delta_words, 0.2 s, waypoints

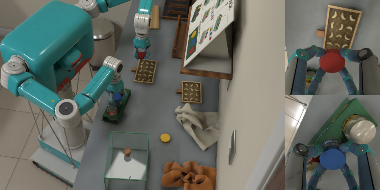R -123 1334 1112, 1 100 0, 93 -1 -36, 37, tips 0 -24 122, 26 0 122, 0 26 122, -26 0 122. L -1 1279 1345, -1 100 0, 71 1 70, 39, tips 0 26 123, 26 0 122, 0 -26 122, -25 0 123. Base. Camera 1419, 0 76 64, 100 0 0

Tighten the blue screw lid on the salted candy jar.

R left 1 down 13 near 1 cw 12 tipleft 1 close 15t500525486i464501478m500462477r536501478 L right 1 near 1 tipaway 0 close 15t501483493i475500488m507523489r519500492 B500500500
